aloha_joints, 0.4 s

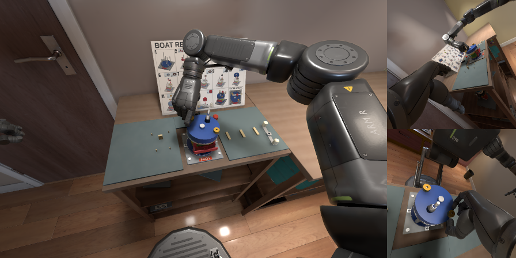R joints 115 23 -107 70 143 -96 -106, 489 -96 115, -1 0 -100, -87 50 0, 16, tips 14 26 108, 18 68 108, 6 44 65, -10 42 58, -22 41 52. L joints 89 100 -72 109 153 -62 -68, 389 345 186, 21 -45 -87, -37 78 -50, 96, tips 15 12 123, 21 -106 124, 4 -106 125, -13 -107 122, -28 -104 102. Torso joints 182. Base. Head -13 40. Camera 157 -17 461, 63 -17 -76, -22 -97 4
[1.561, 1.740, -1.260, 1.895, 2.678, -1.082, -1.187, 1.00, 0.015, 0.012, 0.123, 0.021, -0.106, 0.124, 0.004, -0.106, 0.125, -0.013, -0.107, 0.122, -0.028, -0.104, 0.102, 2.001, 0.399, -1.859, 1.218, 2.488, -1.676, -1.843, 0.16, 0.014, 0.026, 0.108, 0.018, 0.068, 0.108, 0.006, 0.044, 0.065, -0.010, 0.042, 0.058, -0.022, 0.041, 0.052, 0.182, 0.000, 0.000, 0.000, -0.227, 0.697]

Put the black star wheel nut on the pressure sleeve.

[1.561, 1.741, -1.260, 1.895, 2.678, -1.081, -1.188, 1.00, 0.015, 0.012, 0.123, 0.021, -0.106, 0.124, 0.004, -0.106, 0.125, -0.013, -0.107, 0.122, -0.028, -0.104, 0.102, 2.011, 0.398, -1.851, 1.214, 2.494, -1.689, -1.835, 0.19, 0.016, 0.024, 0.107, 0.017, 0.071, 0.108, 0.006, 0.044, 0.073, -0.010, 0.040, 0.064, -0.021, 0.040, 0.056, 0.182, 0.000, 0.000, 0.000, -0.230, 0.697]
